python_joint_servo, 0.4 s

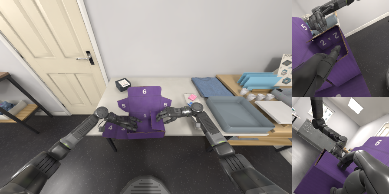R joints 29 26 -22 76 109 -82 -83, 443 -102 866, -4 64 -76, -4 76 64, 51, tips 15 13 124, 23 80 125, 6 80 125, -10 41 66, -21 39 60. L joints 31 35 -40 88 90 -69 -56, 414 115 791, -13 -22 -97, -16 97 -20, 0, tips 56 -104 74, 21 -84 125, 4 -93 125, -18 -143 99, -40 -121 88. Torso joints 311. Base. Head 0 41. Camera 88 -1 1408, 73 0 -68, 0 -100 0
right.servo_j([0.512, 0.459, -0.379, 1.332, 1.898, -1.435, -1.442])
right.gripper.move(0.051)
right.move_thumb(0.015, 0.013, 0.124)
right.move_index(0.023, 0.080, 0.125)
right.move_middle(0.006, 0.080, 0.125)
right.move_ring(-0.010, 0.041, 0.066)
right.move_little(-0.021, 0.039, 0.060)
left.servo_j([0.548, 0.612, -0.694, 1.530, 1.562, -1.213, -0.983])
left.gripper.move(0.000)
left.move_thumb(0.056, -0.104, 0.074)
left.move_index(0.021, -0.084, 0.125)
left.move_middle(0.004, -0.093, 0.125)
left.move_ring(-0.018, -0.143, 0.099)
left.move_little(-0.040, -0.121, 0.088)
torso.move(0.311)
base.move(0.000, 0.000, 0.000)
head.move(0.001, 0.721)

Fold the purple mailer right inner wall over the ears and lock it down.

right.servo_j([0.636, 0.509, -0.587, 1.523, 1.554, -1.383, -1.125])
right.gripper.move(0.052)
right.move_middle(0.007, 0.081, 0.125)
left.servo_j([0.547, 0.605, -0.701, 1.511, 1.559, -1.217, -0.987])
left.move_thumb(0.056, -0.104, 0.075)
left.move_middle(0.004, -0.094, 0.125)
left.move_ring(-0.017, -0.143, 0.100)
